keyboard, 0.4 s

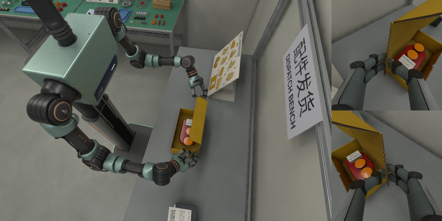R 62 883 209, 60 64 47, 60 2 -80, 0, tips 0 -8 145, 12 6 147, -12 8 146. L 143 884 548, 33 65 -69, -88 -4 -47, 0, tips 0 7 145, 12 -8 146, -12 -9 147. Base. Camera 1076, -8 88 47, 100 9 0

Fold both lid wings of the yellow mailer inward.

R> a11 f1 w29 i8 e22 j8 L> a23 f2 s21 k4 q21 j11
